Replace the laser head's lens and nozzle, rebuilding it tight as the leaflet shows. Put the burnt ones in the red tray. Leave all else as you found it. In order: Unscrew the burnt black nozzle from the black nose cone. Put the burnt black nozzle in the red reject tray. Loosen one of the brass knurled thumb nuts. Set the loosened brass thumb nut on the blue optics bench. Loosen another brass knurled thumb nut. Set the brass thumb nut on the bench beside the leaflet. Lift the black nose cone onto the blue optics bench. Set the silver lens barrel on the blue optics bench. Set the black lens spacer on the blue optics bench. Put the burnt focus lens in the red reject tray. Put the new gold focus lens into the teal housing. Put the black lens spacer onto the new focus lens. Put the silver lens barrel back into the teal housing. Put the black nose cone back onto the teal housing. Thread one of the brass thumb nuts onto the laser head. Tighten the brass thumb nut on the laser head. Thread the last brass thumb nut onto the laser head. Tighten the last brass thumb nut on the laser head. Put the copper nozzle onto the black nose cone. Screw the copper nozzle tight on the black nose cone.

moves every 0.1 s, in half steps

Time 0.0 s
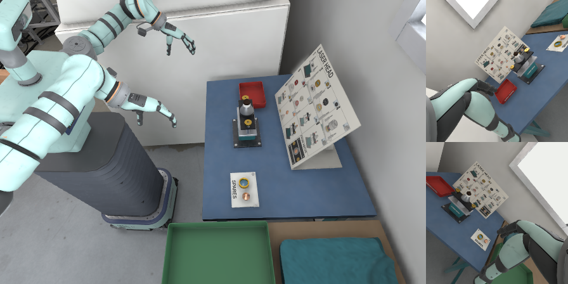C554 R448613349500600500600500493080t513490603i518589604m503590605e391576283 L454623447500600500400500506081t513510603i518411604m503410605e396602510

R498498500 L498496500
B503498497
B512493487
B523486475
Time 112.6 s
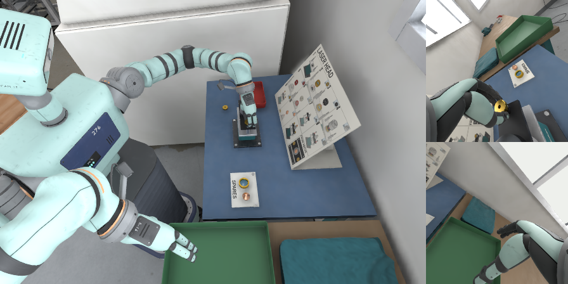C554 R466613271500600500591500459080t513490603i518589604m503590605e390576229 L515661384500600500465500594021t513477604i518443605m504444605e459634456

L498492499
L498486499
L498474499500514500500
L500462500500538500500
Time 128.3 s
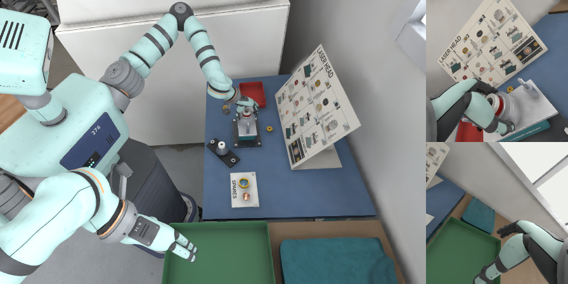C554 R466613271500600500591500459080t513490603i518589604m503590605e390576229 L516671400499600500403499476058t513493605i518418606m503427605e461592453

Lt501478497i500513502m500508498
Lt501479497i500510501m500510499
L500498500500498500500t501479497m500511499
L500496500
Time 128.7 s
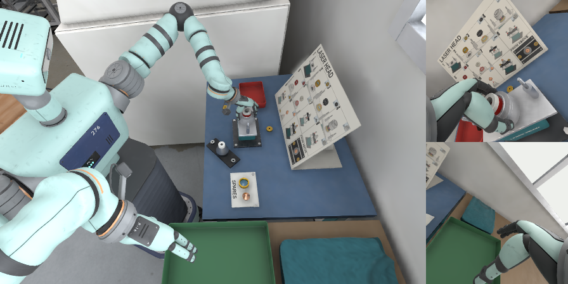C554 R466613271500600500591500459080t513490603i518589604m503590605e390576229 L515671400499600500403499476053t513491605i518425607m503426605e461592452

Lm501511498
L500494500i499504500
L500490500
L500484500
L500478500
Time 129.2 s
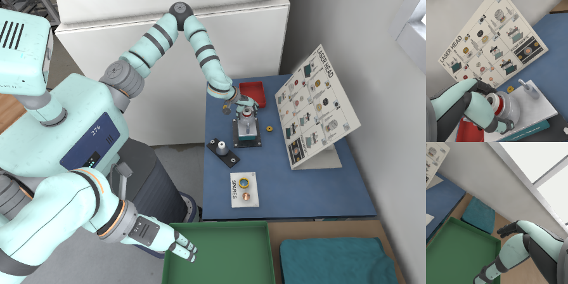C554 R466613271500600500591500459080t513490603i518589604m503590605e390576229 L515670400499600500403499476053t513491605i517425607m503426605e460592453

L498470499
L498460499
L500446494
L502436484502498499500
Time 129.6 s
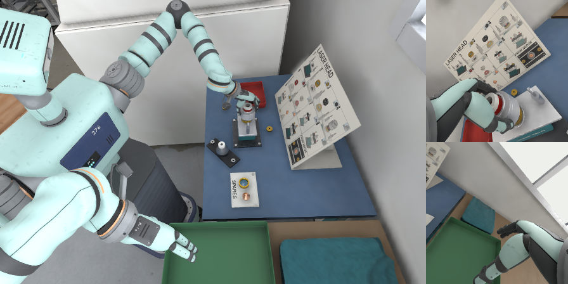C554 R466613271500600500591500459080t513490603i518589604m503590605e390576229 L516662399499600499403499476053t513490605i517424607m503426605e458590454

L509438457502496499500e524478471
L518448430500496500500e548476444
L527468414500496500500e560478427
L528490410500494500500
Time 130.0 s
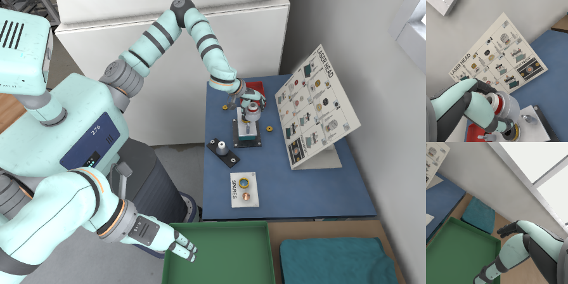C554 R466613271500600500591500459080t513490603i518589604m503590605e390576229 L520652386499600500404499473053t514490605i517424607m503426605e466585444

L522520423
L516550440501496498500t499480497i500506501
L510574455499496498500
L507588465
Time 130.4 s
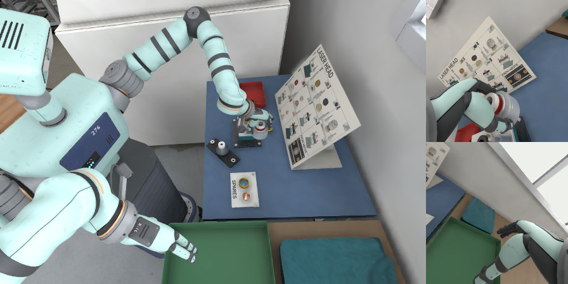C554 R466613271500600500591500459080t513490603i518589604m503590605e390576229 L525663372499600501405499469053t513490605i517424607m503426605e477589429

L506596477498498499500
L502598486
L500588492501498498500
L499576496
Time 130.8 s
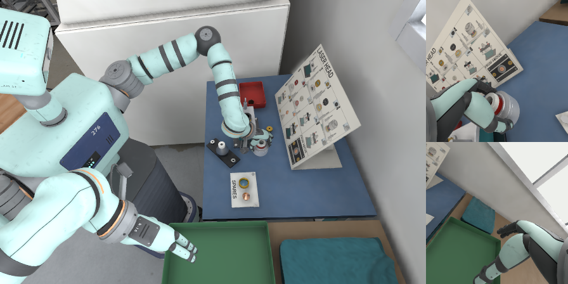C554 R466613271500600500591500459080t513490603i518589604m503590605e390576229 L526684367499600501405499467053t513490605i517424607m503426605e484600420

L496554499
L495534503498500499500
L497518503
L498508501
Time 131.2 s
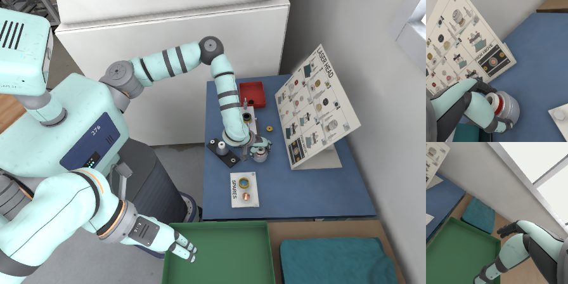C554 R466613271500600500591500459080t513490603i518589604m503590605e390576229 L526693367499600500406499467053t513490605i517424607m503426605e485606418

L498502501
hold
hold
L498498499t500490499i500503500m500506499
L498498499500498500500t500501500i500501500m500501500
